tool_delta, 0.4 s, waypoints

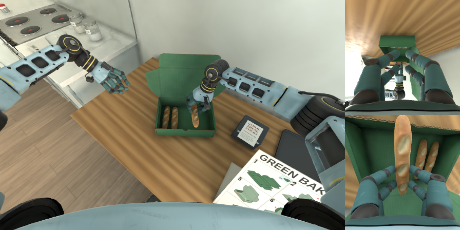R 108 532 397, -22 97 -1, -97 -22 -1, 23, tips 19 -20 130, 19 19 130, -19 18 130, -19 -19 131. L -214 435 437, 61 79 -3, 5 0 100, 11, tips 19 14 131, 19 -14 131, -19 -14 131, -19 13 131. Base. Head 0 56. Camera 645, 0 83 56, 100 0 0

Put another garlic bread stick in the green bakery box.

R482528510498498507485t500503499i500494498m500494498r500507498 L500500500500500500501t500500500i500500500m500500500r500500500 B500500500
